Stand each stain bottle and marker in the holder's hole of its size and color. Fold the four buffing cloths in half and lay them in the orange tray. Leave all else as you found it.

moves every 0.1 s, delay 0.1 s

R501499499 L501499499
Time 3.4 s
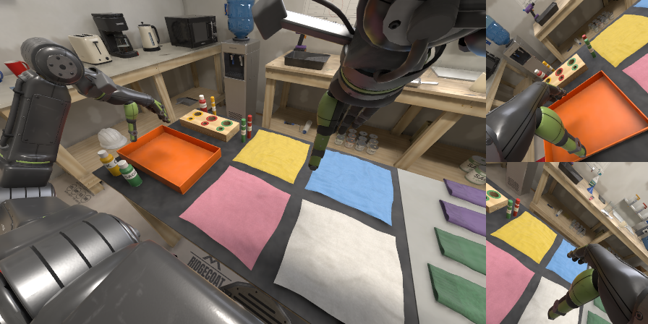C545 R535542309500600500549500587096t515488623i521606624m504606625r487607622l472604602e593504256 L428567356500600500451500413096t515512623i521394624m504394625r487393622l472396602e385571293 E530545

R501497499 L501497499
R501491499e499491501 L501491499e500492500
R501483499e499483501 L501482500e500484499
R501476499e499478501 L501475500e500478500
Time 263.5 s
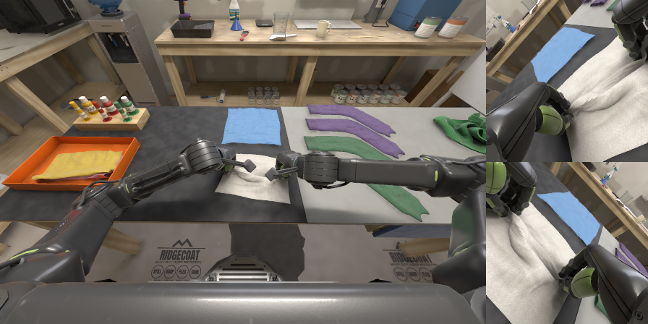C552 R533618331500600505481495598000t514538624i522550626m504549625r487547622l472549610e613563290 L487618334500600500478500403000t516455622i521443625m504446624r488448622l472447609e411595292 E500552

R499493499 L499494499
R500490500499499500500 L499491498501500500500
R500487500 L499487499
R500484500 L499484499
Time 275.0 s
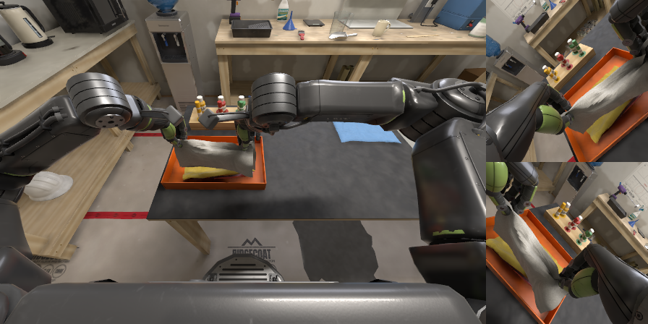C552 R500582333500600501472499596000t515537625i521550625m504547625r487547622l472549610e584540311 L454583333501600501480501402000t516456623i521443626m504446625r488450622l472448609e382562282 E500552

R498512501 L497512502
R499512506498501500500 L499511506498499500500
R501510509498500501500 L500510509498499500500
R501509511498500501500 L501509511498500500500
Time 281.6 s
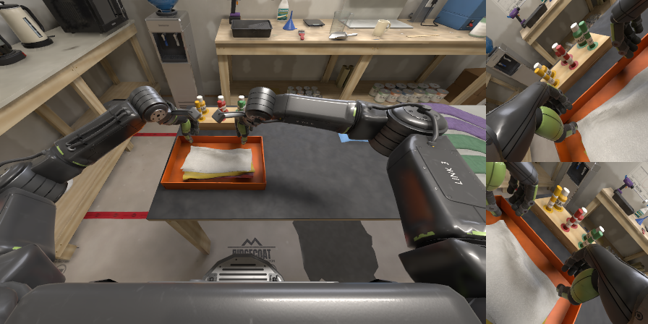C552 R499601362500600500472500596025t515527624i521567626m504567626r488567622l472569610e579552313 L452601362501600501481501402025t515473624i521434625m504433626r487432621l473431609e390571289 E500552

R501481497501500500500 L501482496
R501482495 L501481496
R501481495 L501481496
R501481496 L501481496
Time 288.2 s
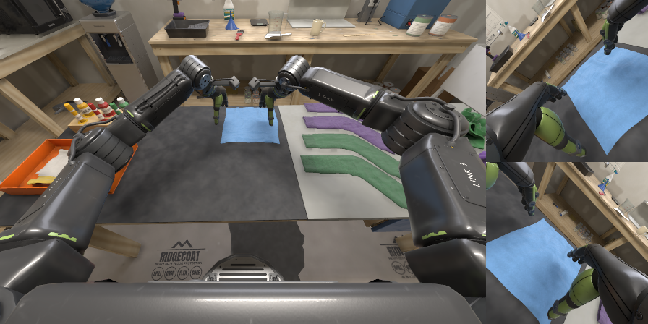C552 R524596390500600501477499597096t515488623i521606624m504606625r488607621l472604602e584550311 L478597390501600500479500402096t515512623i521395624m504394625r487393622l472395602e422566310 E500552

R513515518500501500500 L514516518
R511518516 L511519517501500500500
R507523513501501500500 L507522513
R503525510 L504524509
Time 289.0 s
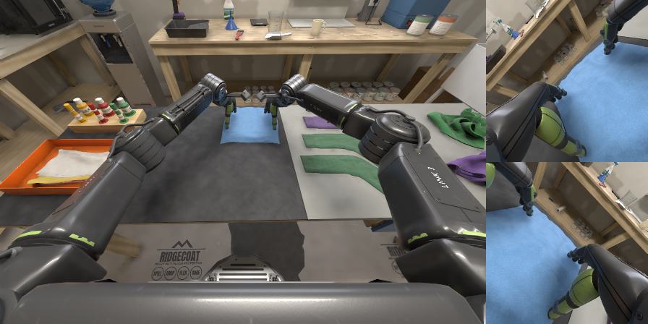C552 R531614402500600501479499598096t515488623i521606624m504606625r488607621l472604602e577559313 L485614402501600501479501402096t515512623i521395624m504394625r487393622l472395602e439569313 E500552

R499502499
R499500498
L499498499
R500499499
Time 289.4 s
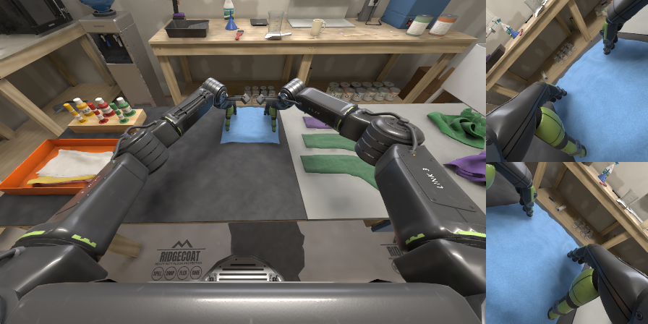C552 R531616403500600502480498598096t515488623i521606624m504606625r488607621l472604602e576560313 L485616403501600501479501402096t515512623i521395624m504394625r487393622l472395602e440570312 E500552

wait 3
R498498498
L499499498
hold
hold
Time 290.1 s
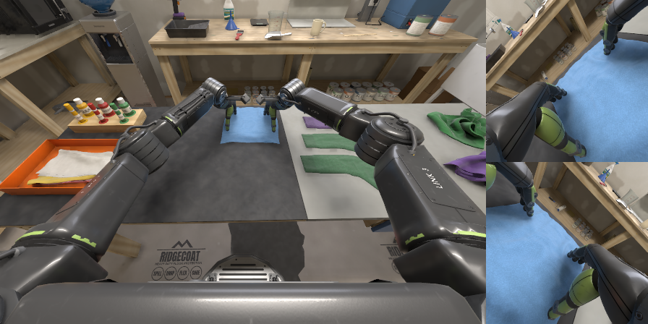C552 R531616403500600502479498598096t515488623i521606624m504606625r488607621l472604602e575560313 L485616403501600501479501402096t515512623i521395624m504394625r487393622l472395602e440570312 E500552

L499498498
hold
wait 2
R500500499 L500500499
R500501499 L499501499
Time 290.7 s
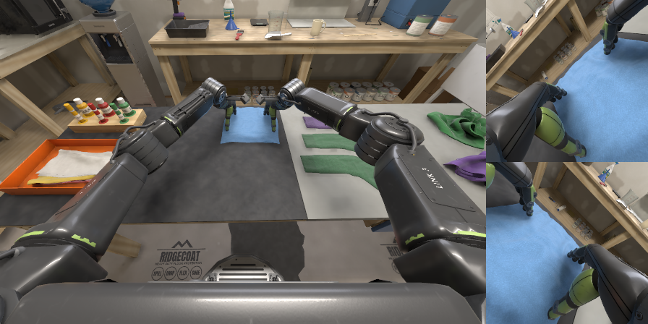C552 R531616403500600502480498598096t515488623i521606624m504606625r488607621l472604602e575560313 L485616403501600501479501402096t515512623i521395624m504394625r487393622l472395602e440570312 E500552

R500502498 L499501498
R500503498 L499502498
R500503499 L499502498
R500503500 L499502499
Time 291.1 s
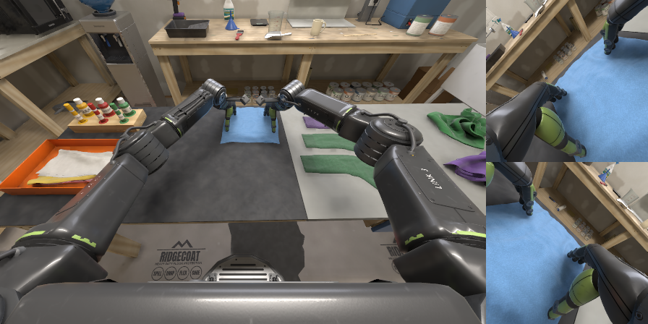C552 R531617403500600502480498598096t515488623i521606624m504606625r488607621l472604602e575561313 L485617403501600501479501402096t515512623i521395624m504394625r487393622l472395602e440570312 E500552

L499501499
R500500499
hold
R500500498
hold
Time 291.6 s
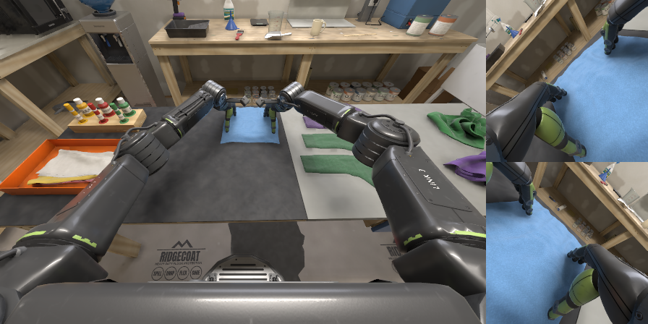C552 R531619403500600502479498598096t515488623i521606624m504606625r488607621l472604602e575561313 L485618403501600501479501402096t515512623i521395624m504394625r487393622l472395602e440571312 E500552

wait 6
Rm501500501
hold
hold
L500500499
Rm500501500
hold
hold
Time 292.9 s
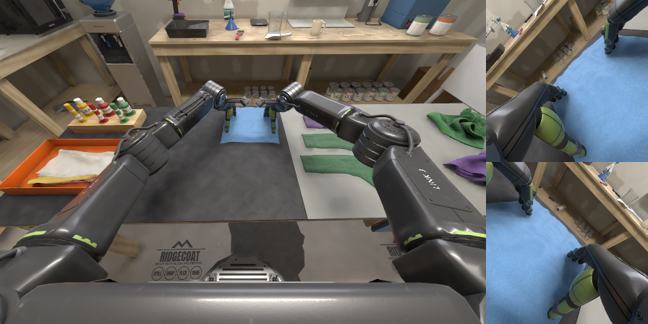C552 R531619403500600502480498598096t515488623i521606624m504606625r488607621l472604602e575561313 L485619403501600501479501402096t515512623i521395624m504394625r487393622l472395602e441571312 E500552

hold
hold
Rm500501499
hold
hold
hold
L499498498
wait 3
L500500499
hold
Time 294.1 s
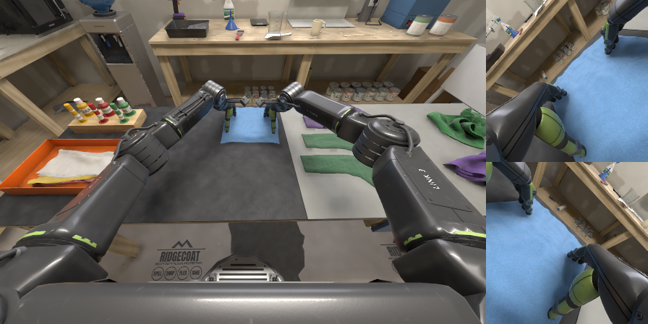C552 R531619403500600502480498598096t515488623i521606624m504607625r488607621l472604602e575561313 L485618403501600501479501402096t515512623i521395624m504394625r487393622l472395602e440571312 E500552

Rm501501501 L500500498
hold
hold
hold
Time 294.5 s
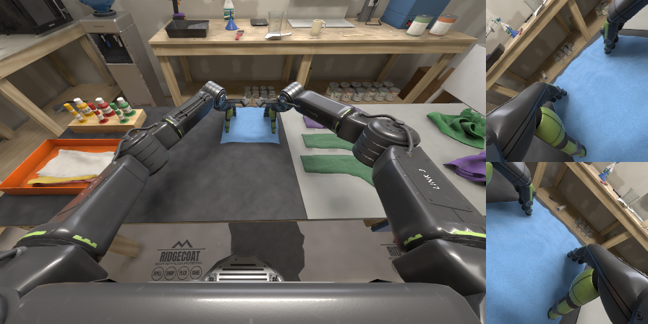C552 R531618403500600502480498598096t515488623i521606624m504606626r488607621l472604602e575561313 L485619403501600501479501402096t515512623i521395624m504393625r487393622l472395602e440571312 E500552

hold
Rm500501500
hold
Lm501501500
Rm500501499
Lt499501500
hold
Lm500501501
hold
L499500499t500499500
hold
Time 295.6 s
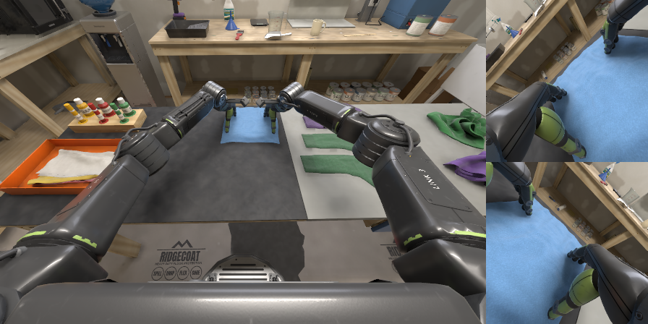C552 R531619403500600502480498598096t515488623i521606624m504607625r488607621l472604602e575561313 L485619403501600501479501402096t515513623i521395624m504394626r487393622l472395602e440571312 E500552

hold
L499501498
L499502498
Rm500500501
Lm499500500
hold
Rt500499499 Lt501500500
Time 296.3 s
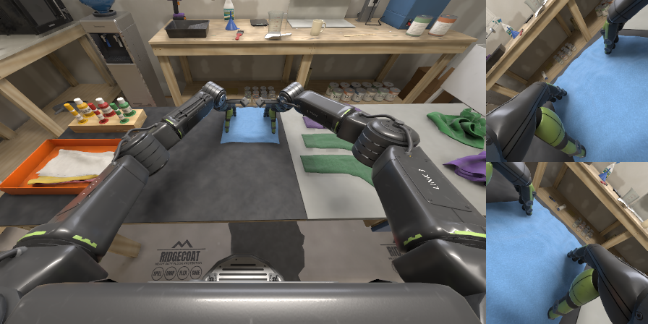C552 R531619403500600502480498598096t515488623i521606624m504607626r488607621l472604602e575561313 L485619403501600502479502402096t515512623i521395624m504394626r487393622l472395602e440571312 E500552

Rt500506501i500494501m500493500r500492500l500495503 L499501499t501487502i500506501m500507500r500507500l500505503
Rt500515502i500488502m500488500r500487500l500491505 Lt501482502i500512501m500512500r500512500l500509505
Rt500517502i500486501r500488500l500491505 L499501499500500500500i500514501r500511500
Rt500515501i500488500m500488500r500488500l501491504 Lt500498501i500511500m500512500r500511500l500509504
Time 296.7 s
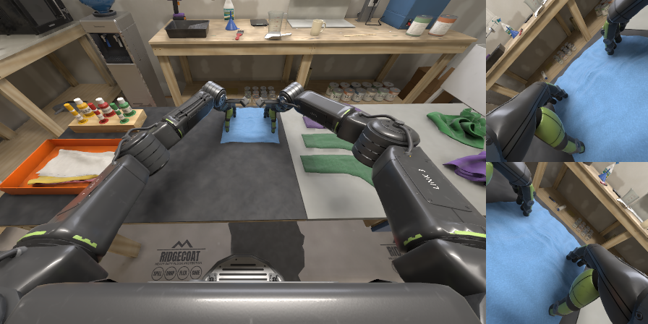C552 R531618403500600502479498598090t515494624i521597626m504601625r488597621l472597606e575561313 L485619403501600501479501402087t515504624i521404626m504400625r487402622l472402606e440571313 E500552

R500500500t500513500i500490499m500488500r500488500l501490503 Li500511500m500512500r500512500l500510503
Rt500505500i500490500m500488500r500488500l500490501 Li500510500m500512500r500512500l500511502
Rt500498500i500495500m500488500r500495500l500495500 Lt500498500i500499500m500499500r500504500l500504501
Ri500495500m500495500r500497500l500497500 Lt500491500i500499500m500498500r500502500l500501500
